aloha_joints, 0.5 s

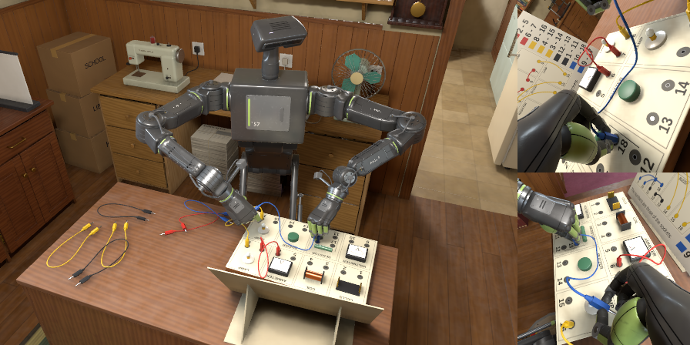R joints 93 33 -104 89 124 -53 16, 437 -22 910, -62 24 -74, 67 66 -35, 1, tips 18 34 106, 19 57 107, 7 44 63, -10 42 56, -22 42 51. L joints 89 63 -113 120 47 -34 30, 453 196 836, 17 6 -98, -69 72 -8, 0, tips 11 -37 125, 16 -56 126, 6 -45 63, -10 -43 56, -22 -42 51. Torso joints 380. Base. Camera 1494 65 1827, -81 -6 -58, -8 100 1
[1.558, 1.103, -1.975, 2.090, 0.827, -0.585, 0.525, 0.00, 0.011, -0.037, 0.125, 0.016, -0.056, 0.126, 0.006, -0.045, 0.063, -0.010, -0.043, 0.056, -0.022, -0.042, 0.051, 1.619, 0.568, -1.820, 1.550, 2.158, -0.931, 0.283, 0.01, 0.018, 0.034, 0.106, 0.019, 0.057, 0.107, 0.007, 0.044, 0.063, -0.010, 0.042, 0.056, -0.022, 0.042, 0.051, 0.380, 0.000, 0.000, 0.000]

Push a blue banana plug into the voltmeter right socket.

[1.558, 1.099, -1.976, 2.085, 0.840, -0.590, 0.518, 0.01, 0.018, -0.063, 0.114, 0.021, -0.032, 0.115, 0.006, -0.045, 0.063, -0.011, -0.042, 0.056, -0.022, -0.042, 0.050, 1.619, 0.567, -1.820, 1.548, 2.159, -0.932, 0.282, 0.00, 0.019, 0.045, 0.100, 0.021, 0.047, 0.102, 0.007, 0.044, 0.063, -0.010, 0.042, 0.056, -0.021, 0.041, 0.052, 0.380, 0.000, 0.000, 0.000]
